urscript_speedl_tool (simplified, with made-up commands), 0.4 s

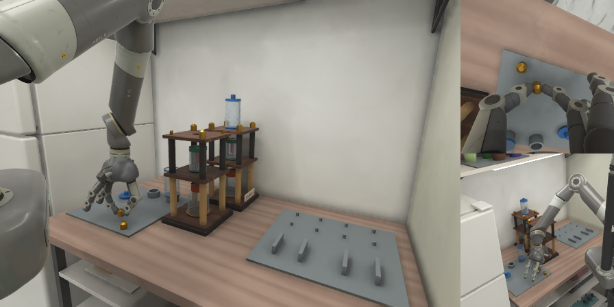R -352 361 779, -7 100 2, -97 -7 22, 15, tips 0 -20 175, 30 102 173, 0 18 178, -30 103 172. Base. Camera 417, 0 21 98, 100 -2 0

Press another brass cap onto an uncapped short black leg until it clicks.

speedl(in_tool([-0.003, 0.013, -0.212, 0.01, 0.00, 0.25]), a=5)
rq_move(255)
set_thumb([0.000, 0.000, 0.000])
set_index([0.000, -0.009, 0.005])
set_middle([0.000, 0.000, 0.000])
set_ring([0.000, -0.011, 0.003])
set_base([0.000, 0.000, 0.000])
